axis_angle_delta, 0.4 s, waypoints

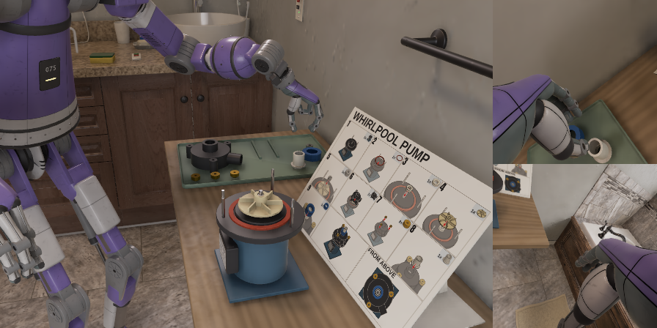R 392 -344 222, 0 0 -100, 100 0 0, 96, tips 15 -12 123, 21 106 124, 4 106 125, -13 107 122. L 453 472 137, 0 0 -100, -75 -66 0, 35, tips 15 -22 124, 24 -71 125, 7 -72 125, -10 -40 67. Base. Camera 921 -576 596, -47 76 -45, 85 53 1

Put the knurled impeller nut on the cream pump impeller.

right position: 0.0 0.0 0.0; rotation: -0.91 0.39 0.12 0.1
left position: -3.9 14.1 -7.1; rotation: 0.06 -0.30 -0.95 1.2; gripper: 3.5; thumb: 0.0 0.0 0.0; index: 0.0 -0.1 0.0; middle: 0.0 0.0 0.0; ring: 0.0 0.0 0.0
base: 0.0 0.0 0.0
